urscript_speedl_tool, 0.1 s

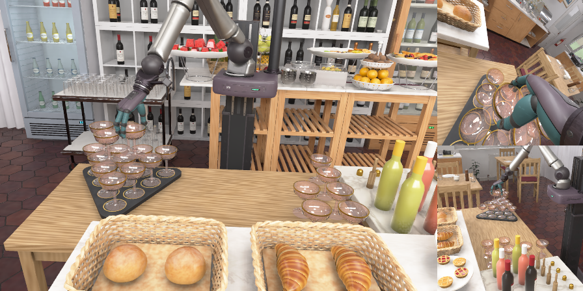R -281 399 1052, 0 100 0, -61 0 -79, 79, tips 15 0 125, 23 95 126, 6 92 125, -10 43 56, -22 42 51. Base. Camera 639, 1 39 92, 100 -4 0

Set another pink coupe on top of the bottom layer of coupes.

speedl(in_tool([-0.003, -0.011, 0.050, 0.08, -0.03, -0.09]), a=5)
rq_move(84)
set_thumb([0.000, 0.000, 0.000])
set_index([0.000, 0.000, 0.000])
set_middle([0.000, 0.000, 0.000])
set_ring([0.000, 0.000, 0.000])
set_little([0.000, 0.000, 0.000])
set_base([0.000, 0.000, 0.00])
